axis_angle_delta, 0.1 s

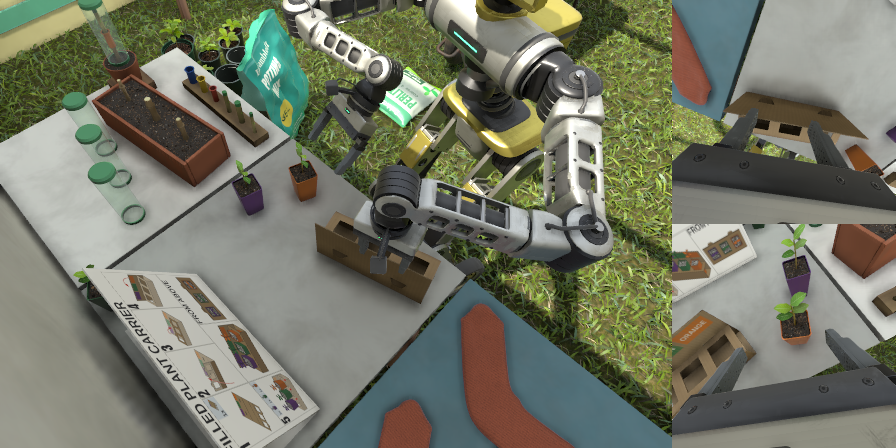R 429 -20 144, 67 3 -75, 1 -100 -3, 110. L 470 273 170, -1 0 -100, 51 -86 0, 70. Base. Camera 724 541 882, -25 -45 -86, -87 49 0

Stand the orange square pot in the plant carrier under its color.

right position: 1.1 -1.0 -0.5; rotation: -0.31 -0.58 -0.75 5.6
left position: 0.0 0.0 0.0
base: 0.0 0.0 0.0
